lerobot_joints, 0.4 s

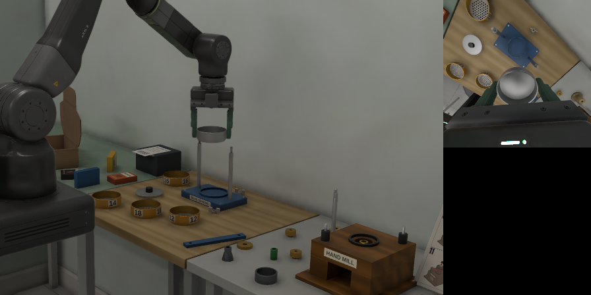R joints -2 42 82 0 55 -42, 583 -48 211, 0 0 -100, 69 -72 0, 80. Torso joints 456. Base. Camera -674 -1419 658, 66 70 -25, 73 -68 3
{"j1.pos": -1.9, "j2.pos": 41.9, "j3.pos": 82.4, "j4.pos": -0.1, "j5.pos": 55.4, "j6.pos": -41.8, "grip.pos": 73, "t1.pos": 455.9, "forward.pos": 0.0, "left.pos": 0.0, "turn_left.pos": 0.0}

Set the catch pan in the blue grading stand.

{"j1.pos": -6.6, "j2.pos": 48.3, "j3.pos": 76.7, "j4.pos": 0.1, "j5.pos": 54.8, "j6.pos": -44.3, "grip.pos": 64, "t1.pos": 455.9, "forward.pos": -0.1, "left.pos": -0.1, "turn_left.pos": 0.0}
